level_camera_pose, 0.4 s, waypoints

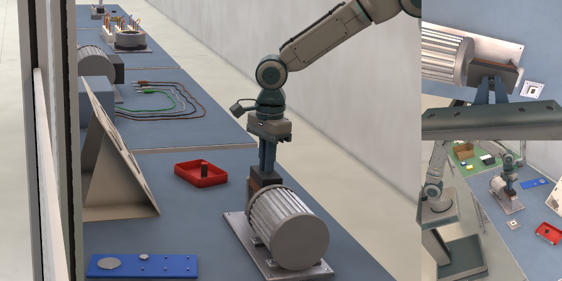R 145 558 1529, -1 100 0, -53 0 85, 10. Base. Camera 1570, 1 31 95, 100 -3 0
R536639632499600500447500585010 B500500500

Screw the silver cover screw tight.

R536640632500600500446500584020
